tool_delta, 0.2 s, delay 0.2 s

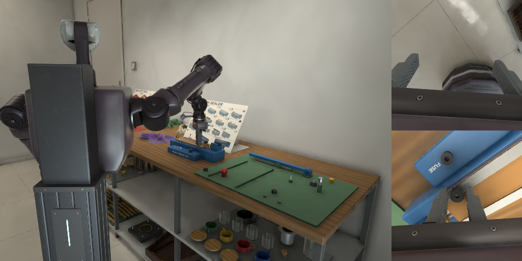R 23 393 1352, 0 100 0, -24 0 97, 26. L -580 589 1352, 0 100 0, 100 0 6, 110. Base. Camera 1237, 0 23 97, 100 -2 0

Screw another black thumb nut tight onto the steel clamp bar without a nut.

R500500500500500403500 L500500500500500500500 B500500500
